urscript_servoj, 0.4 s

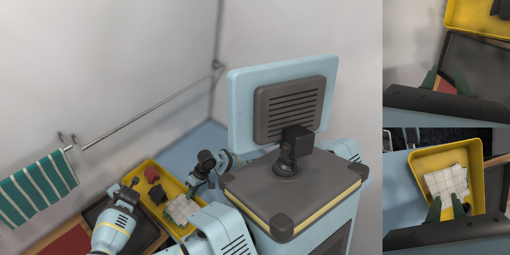R joints 58 -3 -57 96 50 -94 58, 362 141 91, -12 44 -89, -22 86 46, 24. L joints 63 85 -55 124 45 -64 -23, 473 451 171, 58 18 -79, -75 -24 -61, 40. Torso joints 456. Base. Camera -122 456 1099, 60 -39 -70, -52 -85 2
servoj([1.0189, -0.0475, -0.9997, 1.6756, 0.8644, -1.6351, 1.0132]) # right
rq_move(199) # right
servoj([1.0924, 1.4782, -0.9533, 2.1705, 0.7845, -1.1090, -0.3929]) # left
rq_move(163) # left
set_torso([0.456])
set_base([0.000, 0.000, 0.0000])

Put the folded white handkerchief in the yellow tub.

servoj([1.0429, -0.0414, -0.9644, 1.7208, 0.9009, -1.6879, 1.0372]) # right
rq_move(192) # right
set_base([0.000, 0.000, 0.0002])
